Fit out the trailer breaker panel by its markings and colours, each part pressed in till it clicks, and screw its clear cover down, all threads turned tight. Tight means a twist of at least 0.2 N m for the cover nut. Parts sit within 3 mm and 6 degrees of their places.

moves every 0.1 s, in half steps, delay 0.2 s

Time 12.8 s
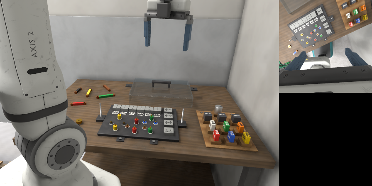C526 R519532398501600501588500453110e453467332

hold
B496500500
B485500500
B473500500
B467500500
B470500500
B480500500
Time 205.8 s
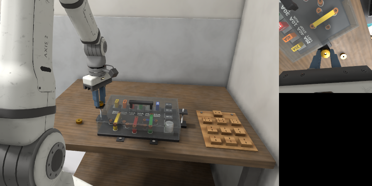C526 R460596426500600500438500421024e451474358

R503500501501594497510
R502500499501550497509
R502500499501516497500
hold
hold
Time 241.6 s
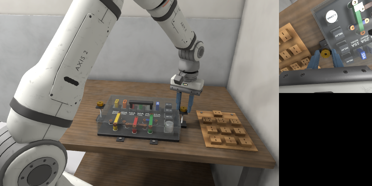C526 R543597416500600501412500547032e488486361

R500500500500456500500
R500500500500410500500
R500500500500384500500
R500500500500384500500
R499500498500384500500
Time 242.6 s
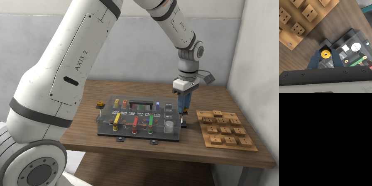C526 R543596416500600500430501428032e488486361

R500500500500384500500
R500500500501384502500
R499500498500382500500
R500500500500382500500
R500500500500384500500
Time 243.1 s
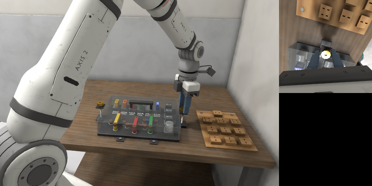C526 R543597416500600501533501406032e488486361

R500500500500384500500
R500498500500384500500
R500498500500382500500
R500500500501382502500
R500500500500384500500
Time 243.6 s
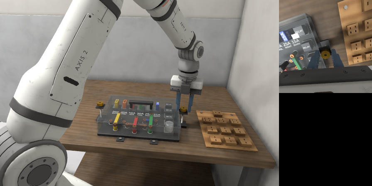C526 R543596416500600500598500478032e488486361

R500500500500384500500
R500498500500384500500
R499500498500382500500
R500500500502384499500
R500500500500384500500
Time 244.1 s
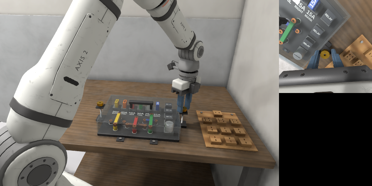C526 R543596416500600500571500571032e488486361

R500498500500384500500
R500500500500382500500
R499500498501390502500
R500500500500428500500
R502500499500470500500
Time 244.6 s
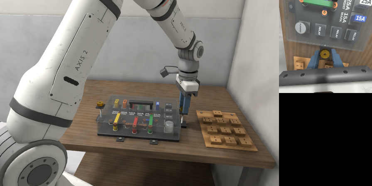C526 R543596416501600501477500597032e488486361

hold
hold
hold
R498498501500500500482
hold
R500500500
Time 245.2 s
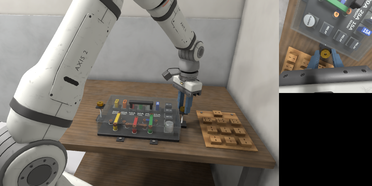C526 R543597416500600500457500590032e488486361

hold
hold
hold
R501500502500524500500
R501500502500568500500
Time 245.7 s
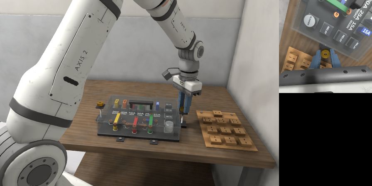C526 R543596416500600500456500590024e488486361

R501500502500602500500
R501500502500616500500
R499500503500618500500
R499500503500618500500
R499500503500618500500
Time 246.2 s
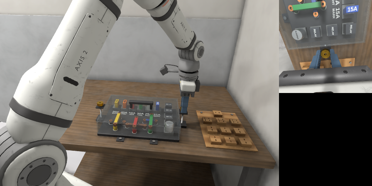C526 R543596415500600501523499597024e488486361

R499500503500618500500
R499500503500618500500
R499500503500618500500
R500500504500618500500
R502500503500618500500
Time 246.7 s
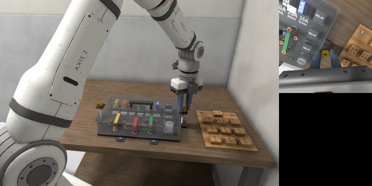C526 R543596415500600501591499542024e488485361

R502500503500618500500
R502500503500618500500
R502500503500618500500
R502500503500618500500
R502500503500618500500
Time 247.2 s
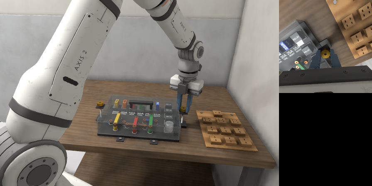C526 R543597415500600501578500437024e488485361

R502500503500618500500
R504500502500618500500
R504500502500618500500
R504500502500618500500
R503500501500618500500
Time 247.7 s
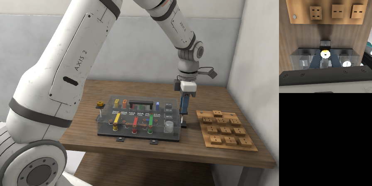C526 R542597415500600501488501401024e488485361

R503500501500618500500
R503500501500620500500
R503500501500620500500
R503500501500618500500
R503500501500616500500
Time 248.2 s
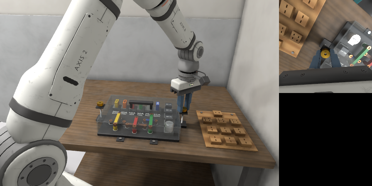C526 R543597416501600501409501458024e488485361

R503500501500616500500
R500500500500594500510
R500500500500552500508
hold
hold
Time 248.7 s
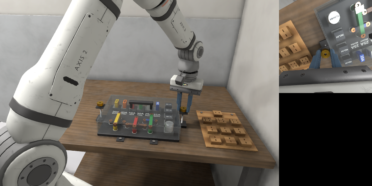C526 R543597416501600501411500545030e488485361

hold
hold
R500500500500458500500
R500500500500416500500
R500500500500392500500
R500500500500392500500
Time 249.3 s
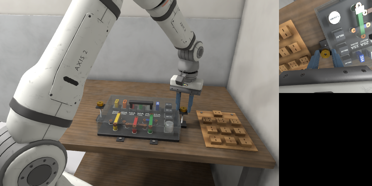C526 R543597416501600501405500532032e488486361

R500500500500392500500
R500500500500390500500
R500498500500390500500
R500498500500392500500
R500498500500392500500
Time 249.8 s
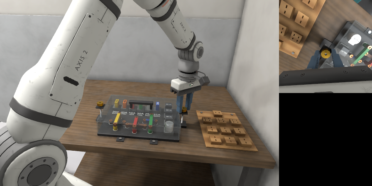C526 R543597416501600501419501442032e488486361

R500500500500390500500
R500500500500390500500
R500500500500392500500
R500500500500392500500
R500500500500392500500
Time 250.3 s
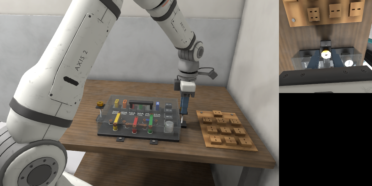C526 R543597416501600501499501400032e488486361

R501500497500390500500
R501500497500390500500
R500500500500392500500
R500498500500392500500
R500498500500390500500
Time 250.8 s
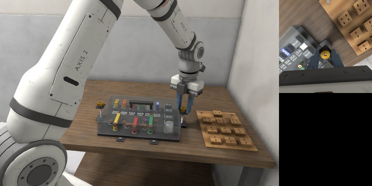C526 R543597416500600501581501441032e488486361

R500498500500398500500
R500500500500434500500
R500500500500472500500
R499500498
hold
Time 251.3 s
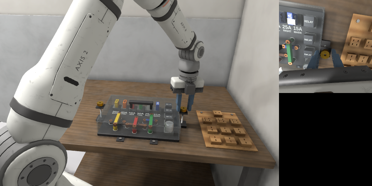C526 R543597416500600501599500513032e488486361

hold
R500500500500500500482
hold
hold
hold
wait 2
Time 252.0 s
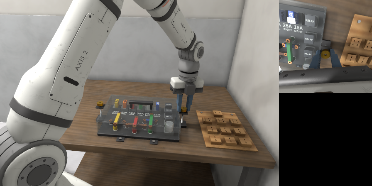C526 R543597416500600501599500514025e488486361

R503500501499520498500
R503500501499558498500
R503500501500588500500
R501500502500598500500
R501500502500600500500
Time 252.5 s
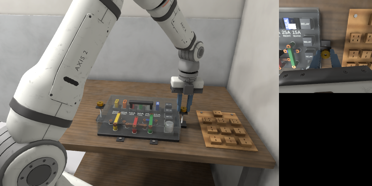C526 R543597416500600501600500498024e488486361

R500500500500600500500
R500500500499602498500
R500500500499600498500
R501500502500600500500
R501500502500600500500
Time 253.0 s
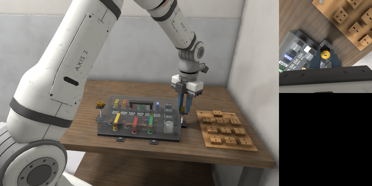C526 R543597416500600501557501418024e488486361

R501500502500600500500
R501500502498598501500
R499500503498588501500
R499500503500568500500
R499500503500550500500
